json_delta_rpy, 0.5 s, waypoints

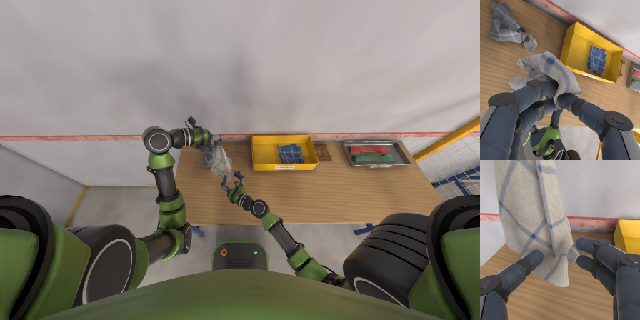R 462 47 239, 92 29 -27, 30 -95 0, 37, tips 0 -28 146, 12 26 147, -12 26 147. L 505 105 452, 42 -34 -84, 16 -89 43, 0, tips 0 5 141, 12 -8 144, -12 -6 144. Base. Head 0 58. Camera 101 0 978, 53 0 -85, 0 -100 0

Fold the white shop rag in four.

{"right": {"position": {"x": 39.4, "y": -2.6, "z": -2.4}, "rotation": {"roll": 0.2, "pitch": -0.4, "yaw": 0.2}, "thumb": {"thumb_x": 0.0, "thumb_y": 0.1, "thumb_z": 0.0}, "index": {"index_x": 0.0, "index_y": 0.1, "index_z": -0.1}, "middle": {"middle_x": 0.0, "middle_y": 0.1, "middle_z": 0.0}}, "left": {"position": {"x": 0.3, "y": -0.1, "z": -0.1}, "thumb": {"thumb_x": 0.0, "thumb_y": -19.5, "thumb_z": -11.9}, "index": {"index_x": 0.0, "index_y": 17.9, "index_z": -8.9}, "middle": {"middle_x": 0.0, "middle_y": 16.7, "middle_z": -8.4}}, "base": {"forward": -0.1, "left": 0.1, "turn_left": 0.0}}
